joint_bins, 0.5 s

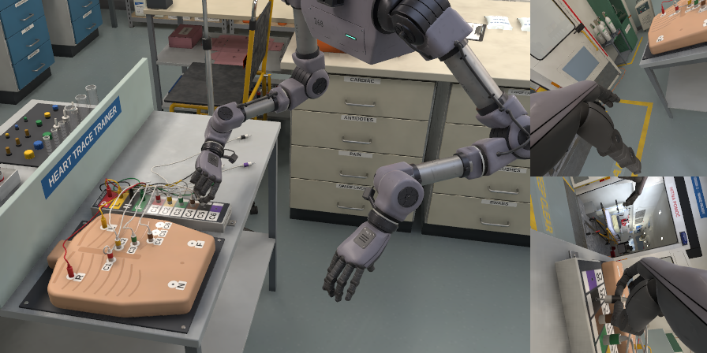R joints -16 1 105 60 -47 -111, 422 -143 67, 68 9 -73, 20 94 29, 1, tips 14 34 108, 22 55 109, 5 45 63, -12 43 56, -28 40 51. L joints -34 37 124 15 -50 26, 329 383 140, 0 0 -100, -100 0 0, 96, tips 15 12 123, 26 -105 124, 5 -106 125, -16 -106 122, -40 -102 103. Torso joints 616. Base. Camera 1007 1070 1044, -46 -69 -56, -83 56 -1

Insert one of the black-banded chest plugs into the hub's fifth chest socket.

124 128 129 131 130 125 1 128 128 128 128 128 128 128 128 128 128 128 128 128 128 128 128 128 128 128 128 128 255 128 128 128 128 128 128 128 128 128 128 128 128 128 128 128 128 128 128 128
